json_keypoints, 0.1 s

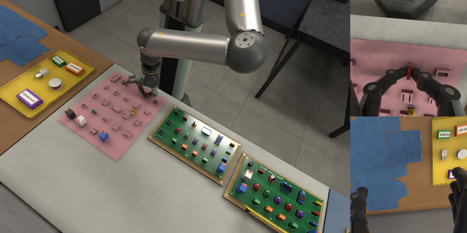R 536 -449 333, 0 0 -100, 0 100 0, 126, tips 0 -75 145, 23 74 147, 0 74 147, -23 74 147. L 353 139 23, 1 -9 -100, -5 99 -9, 2, tips 0 12 145, 23 -99 132, 0 -9 147, -23 -102 129. Base. Camera 795 484 728, -51 -21 -84, -56 82 13
{"right": {"points": [536.2, -448.9, 452.9, 536.0, -521.7, 332.8, 536.0, -375.6, 333.0], "thumb": [0.0, -75.3, 145.1], "index": [23.0, 73.6, 146.7], "middle": [0.0, 73.6, 146.7], "ring": [-23.0, 73.6, 146.7]}, "left": {"points": [352.7, 149.7, 142.6, 352.8, 150.3, 22.1, 353.9, 128.1, 24.1], "thumb": [0.0, 11.5, 145.2], "index": [23.0, -98.9, 132.4], "middle": [0.0, -8.5, 147.3], "ring": [-23.0, -102.4, 129.2]}, "base": [0.0, 0.0, 0.000]}

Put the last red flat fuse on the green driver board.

{"right": {"points": [536.2, -448.9, 452.8, 536.0, -521.8, 332.7, 536.0, -375.7, 333.0]}, "left": {"points": [352.7, 150.0, 143.9, 352.9, 149.5, 23.5, 353.9, 129.5, 25.2], "thumb": [0.0, 7.0, 142.7], "index": [23.0, -101.7, 129.7], "middle": [0.0, -0.6, 143.3], "ring": [-23.0, -100.9, 130.8]}}
